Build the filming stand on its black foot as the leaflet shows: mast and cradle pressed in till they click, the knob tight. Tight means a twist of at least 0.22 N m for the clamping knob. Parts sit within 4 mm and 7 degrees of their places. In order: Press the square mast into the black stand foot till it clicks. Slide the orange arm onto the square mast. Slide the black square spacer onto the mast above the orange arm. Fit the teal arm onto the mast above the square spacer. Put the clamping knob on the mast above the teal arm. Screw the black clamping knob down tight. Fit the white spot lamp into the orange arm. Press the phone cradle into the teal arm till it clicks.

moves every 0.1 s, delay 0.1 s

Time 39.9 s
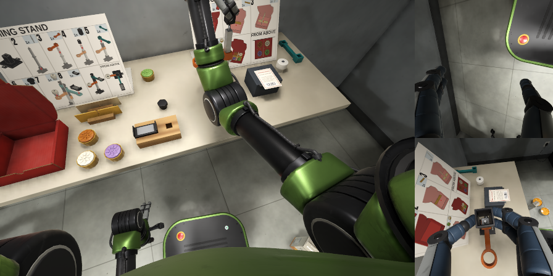C559 R522571407561577519530500405021t500481643i512520646m488520646e517596333 L441713269492592538519539410126t500575645i512426647m488426647e460639180

R501503500498502499500
R502507501496505499500
R502513501496505499500
R501516500
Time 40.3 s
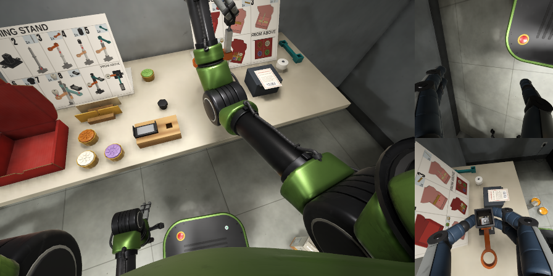C559 R522571407562577518529499404021t500481643i512520646m488520646e517596333 L441713269492592538519539410126t500575645i512426647m488426647e460639180

R501517499
R501515499
R501510499
hold
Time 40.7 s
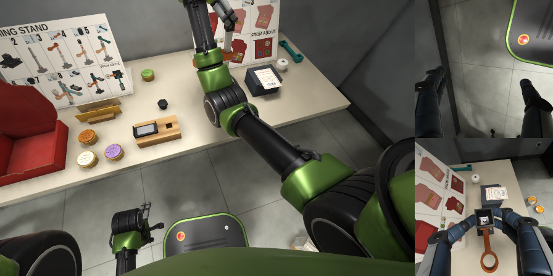C559 R523576407563577513526496403021t500481643i512520646m488520646e518598332 L441713269492592538519539410126t500575645i512426647m488426647e460639180

hold
hold
hold
R500508499
R500518499
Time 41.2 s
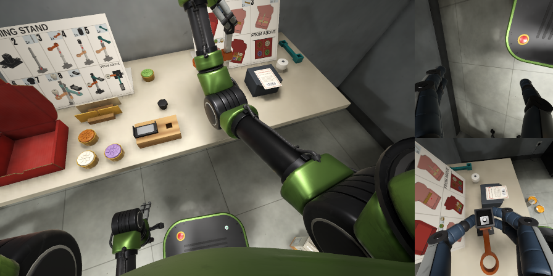C559 R523578407563577513526496403021t500481643i512520646m488520646e518599332 L441713269492592538519539410126t500575645i512426647m488426647e460639180

R500527499t500528487m500473488
R500531499
R500532499
R500531499
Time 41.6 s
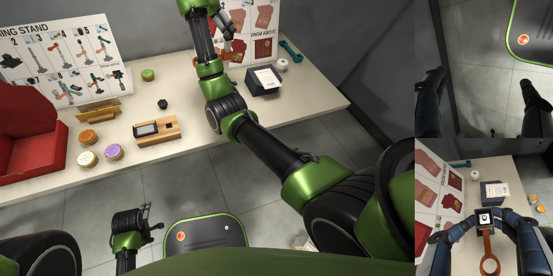C559 R523585407563577513526496403022t500481643i512519646m488520646e519605330 L441713269492592538519539410126t500575645i512426647m488426647e460639180

R500525499
R500519499
R500511499
hold
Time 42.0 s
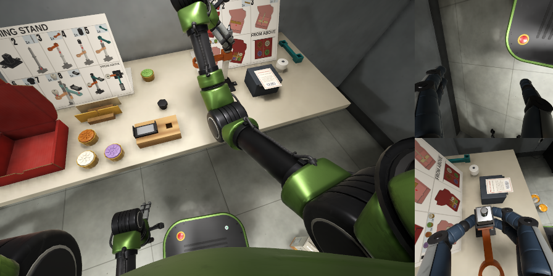C559 R523594407563577513526496403022t500481643i512519646m488520646e520611327 L441713269492592538519539410126t500575645i512426647m488426647e460639180

hold
hold
Rt500522491i500479491m500479492
Rt500508498i500492498m500493498
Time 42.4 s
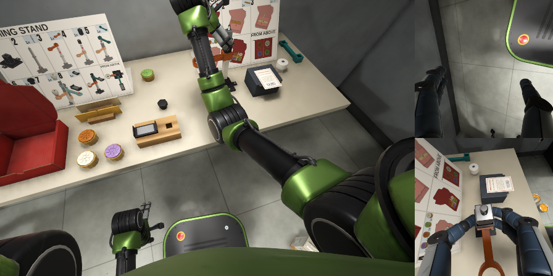C559 R523596407563577513526496403022t500481643i512519646m488520646e520611327 L441713269492592538519539410126t500575645i512426647m488426647e460639180

Rt500499500i500501500m500501500
Rt500498500i500502500m500502500
Rt500497500i500503500m500503500
hold
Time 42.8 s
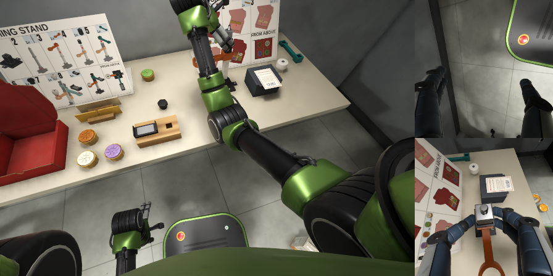C559 R522596407563577513526496403026t500479644i512522646m488522646e520611327 L441713269492592538519539410126t500575645i512426647m488426647e460639180

hold
Rt500499500i500502500m500501500
R500497499t500495501i500505500m500504500
R495487498t500493501i500506500m500506500
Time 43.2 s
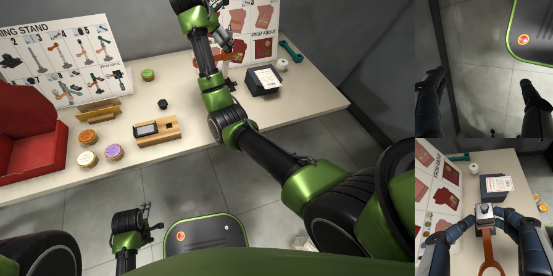C559 R522596407563577513526496403030t500477644i512524647m488524646e520611327 L441713269492592538519539410126t500575645i512426647m488426647e460639180

R489474496
R489460495502501499500t500496501
R496451495505502497500t500495500i500504500m500504500
R518451499510504495500t500495500i500505500m500505500
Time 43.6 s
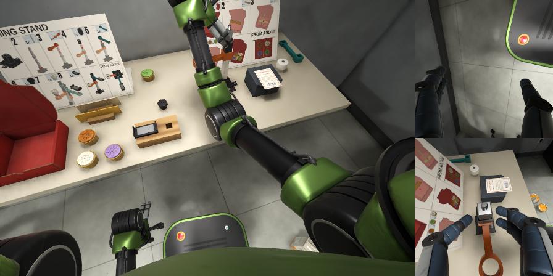C559 R520590406563577513526496403042t500470645i512529647m488529646e518607328 L441713269492592538519539410126t500575645i512426647m488426647e460639180

R540457504514504494500t500496500
R559477514514503496500
R569496523513501499500
R572514530510499502500
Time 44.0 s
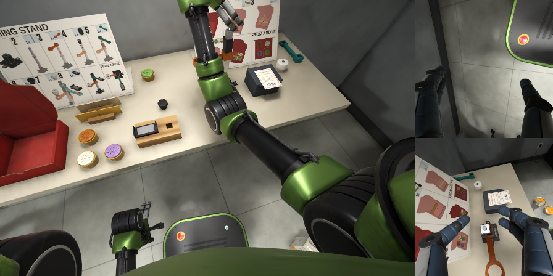C559 R529576408567571520522507403051t500466645i512534647m488534646e520604331 L441713269492592538519539410126t500575645i512426647m488426647e460639180

R571523533509497504500
R570528533507496505500
R569531533507495505500
R568533532505495506500
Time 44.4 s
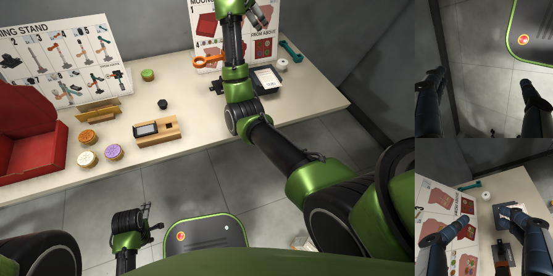C559 R552582418565571529523518404052t500465645i512534647m488534646e535611332 L441713269492592538519539410126t500575645i512426647m488426647e460639180

R567535532504495506500
R566537532502496506500
R565540531501497506500
R563543530499497506500
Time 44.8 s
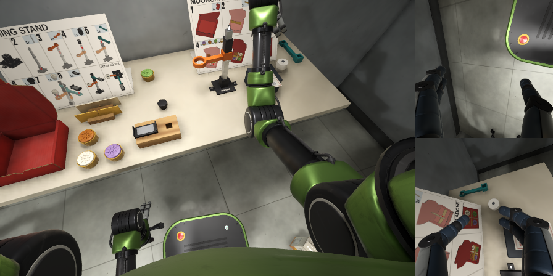C559 R573593430558573535527523407052t500465645i512534647m488534646e551616332 L441713269492592538519539410126t500575645i512426647m488426647e460639180

R562545529497497507500
R561546528496498507500
R561547528495498507500
R560547528495498506500
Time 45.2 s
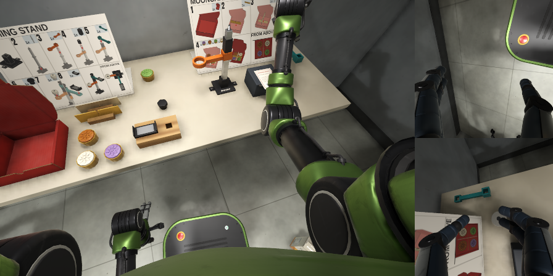C559 R594608440552578534528523407052t500465645i512534647m488534646e564616333 L441713269492592538519539410126t500575645i512426647m488426647e460639180

R558546527494498506500
R550540523495499505500
R540531518496499504500
R524519510
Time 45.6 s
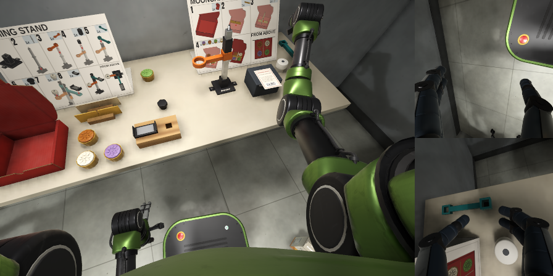C559 R610621448546583530528519406052t500465645i512534647m488534646e575607336 L441713268492592538519539410126t500575645i512426647m488426647e460639180

hold
hold
hold
hold
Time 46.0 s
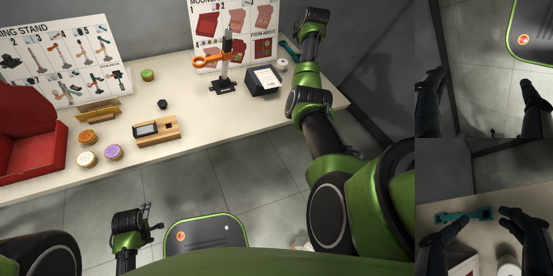C559 R619628451544585528528517405052t500465645i512534647m488534646e578602337 L441713268492592538519539410126t500575645i512426647m488426647e460639180

hold
hold
hold
R498498500
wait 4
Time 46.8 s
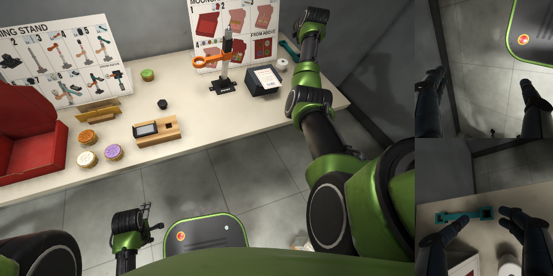C559 R618628452544585528528517405052t500465645i512534647m488534646e578602337 L441713268492592538519539410126t500575645i512426647m488426647e460639180

R501508500
R502517501
R504526502
R504528503
R505528503
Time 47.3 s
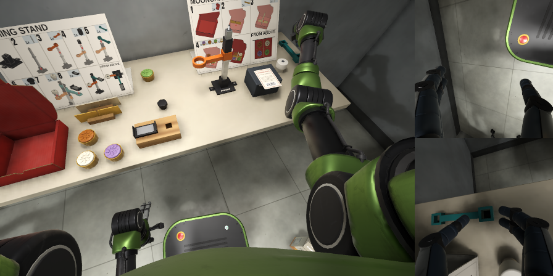C559 R619633452544585528528517405052t500465645i512534647m488534646e578602337 L441713268492592538519539410126t500575645i512426647m488426647e460639180

R504525503501499500500
R503517501
hold
R500502499
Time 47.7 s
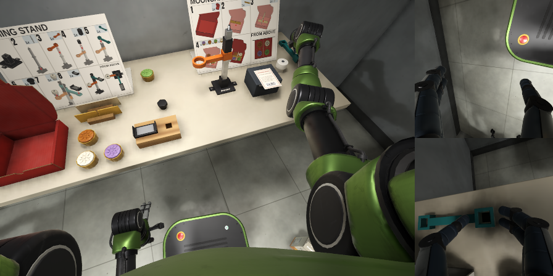C559 R621641454544585529528517406052t500465645i512534647m488534646e579601338 L441713268492592538519539410126t500575645i512426647m488426647e460639180

R499499499500500500500
hold
Rm500500501
hold
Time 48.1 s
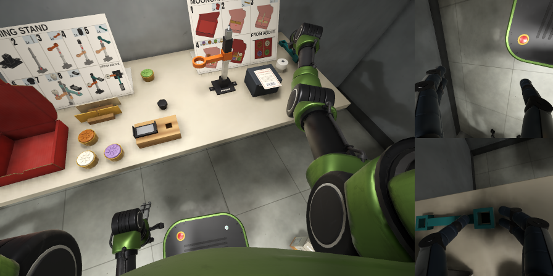C559 R621642454544585529528517406052t500465645i512534647m488534646e579601338 L441713269492592538519539410126t500575645i512426647m488426647e460639180

Rt500508500i500492500m500492500
Rt500512500i500488500m500488500
Rt500512500i500488500m500488500
Rt500504499i500497499m500497499
Rt500514494i500490496m500489496
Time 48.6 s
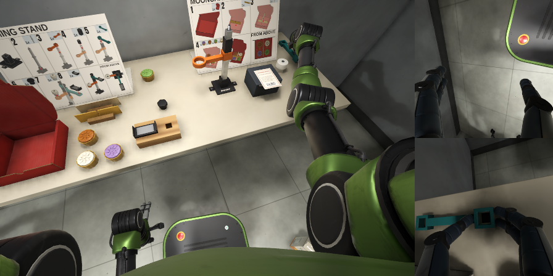C559 R621642454544585529528517406036t500473645i512526647m488527647e579601338 L441713268492592538519539410126t500575645i512426647m488426647e460639180

R500500499t500526488i500481493m500479492
R500494499t500522491i500484495m500482494
R500485499t500522492i500483495m500480494
R504472495501498501500
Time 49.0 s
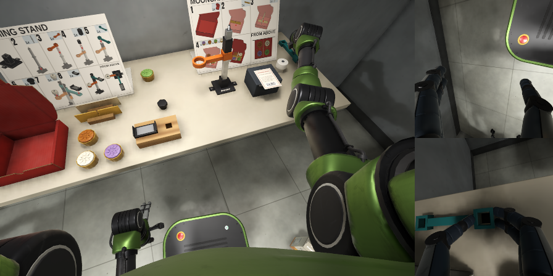C559 R621642454544585529528517406029t500477644i512523645m488525646e579601338 L441713268492592538519539410126t500575645i512426647m488426647e460639180

R511460489503495502500
R522458475505490504500
R534462458507482506500t500525489i500480493m500477492
R536469442507475506500t500528487i500477492m500475491
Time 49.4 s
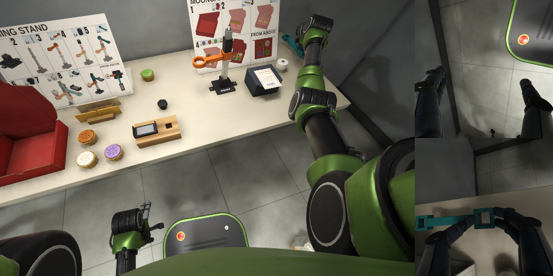C559 R624632451541585532532520407029t500477644i512523646m488525646e582604335 L441713268492592538519539410126t500575645i512426647m488426647e460639180

R530475429506471504500t500531485i500475490m500472489
R517479421504469500500
R506481417502469497500
R499485419501468496500
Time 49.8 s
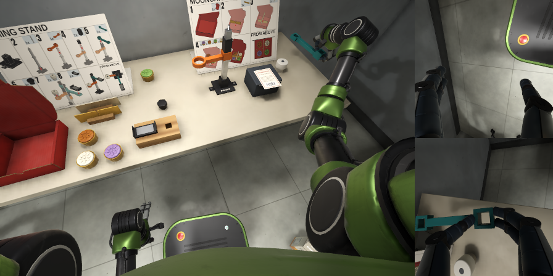C559 R633624431525584548556528422029t500478644i512522646m488524646e593618322 L441713269492592538519539410126t500575645i512426647m488426647e459639180

R496490423500468495500
R495501436499468495500
R493515456498468495500
R492529480496469496500
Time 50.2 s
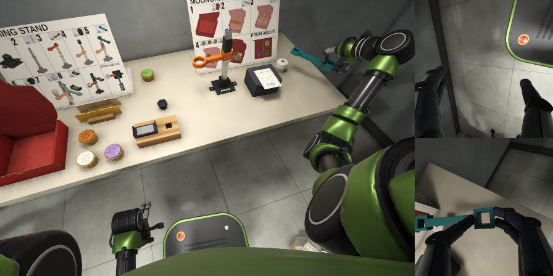C559 R633620410513583555578525443029t500478644i512522646m488524646e598628310 L441713269492592538519539410126t500575645i512426647m488426647e460639180

R491542503495472496500
R492546513495479497500
R493543512497487498500
R496533506
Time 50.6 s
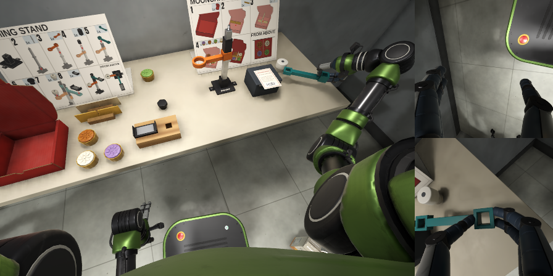C559 R630632404498585553595518474029t500478644i512522646m488524646e600627309 L441713269492592538519539410126t500575645i512426647m488426647e459640180

R498523501500497500500
R499513500500499500500t500525489i500479493m500477492
R499506499t500521492i500483494m500480493
hold
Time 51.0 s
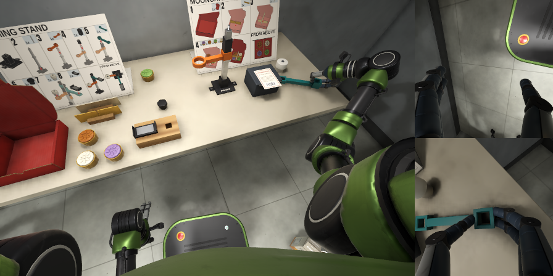C559 R629641406496585552596517479029t500478644i512522646m488524646e599628309 L441713269492592538519539410126t500575645i512426647m488426647e460639180

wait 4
R500499499
hold
hold
R500500499t500511496i500491497m500490497
Rt500501500i500499500m500499500
Rt500499500i500501500m500501500
Rt500498500i500503500m500503500
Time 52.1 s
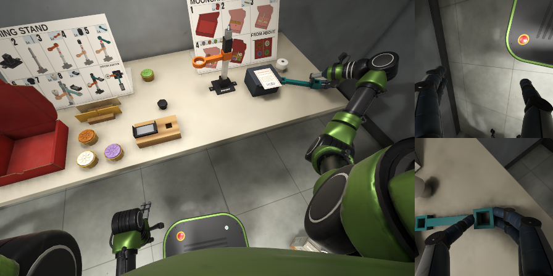C559 R629642406496585552596517479031t500476644i512523646m488525646e599628309 L441713269492592538519539410126t500575645i512426647m488426647e460640180

Rt500498500i500503500m500503500
hold
Rm500501500
Rt500499500
R499492498t500492500i500507500m500505500
R499480495t500489501m500506500
R499467492501502499500t500491501
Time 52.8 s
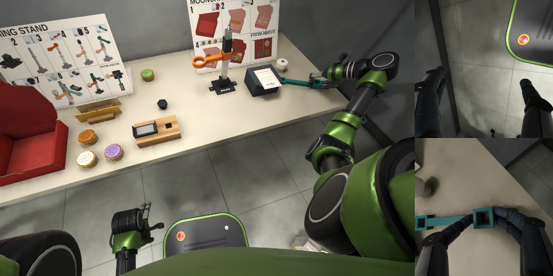C559 R629642406496585552596517479039t500472644i512527646m488529646e599628309 L441713269492592538519539410126t500575645i512426647m488426647e459640180

R498460490501507499500t500497501i500503500
R497465492502514498500t500498500i500504500m500503500
R496476496502521497500t500499500
R494488499503526496500
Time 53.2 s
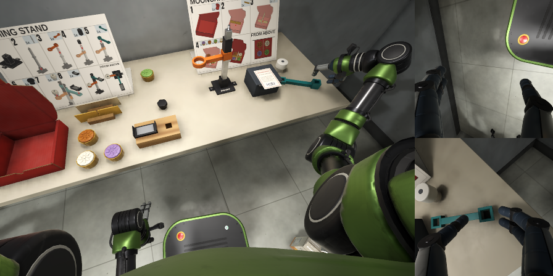C559 R629631403502585553594516470054t500464645i512534646m488534646e599628309 L441713269492592538519539410126t500575645i512426647m488426647e460639180

R494495501503529495500
R494498502503530494500
R494499503503530494500
R493500503502530494500
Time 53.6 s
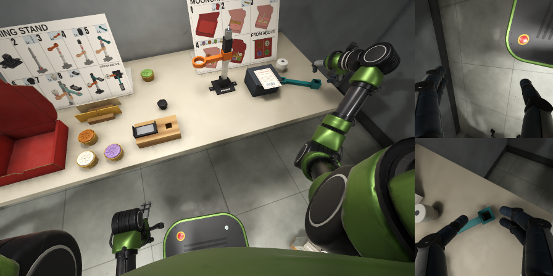C559 R628629404523583551581513442056t500463645i512536646m488535646e592634307 L441713269492592538519539410126t500575645i512426647m488426647e460640180

R493500503502530494500
R494500503501530493500
R494500503501530493500
R494500504500531493500
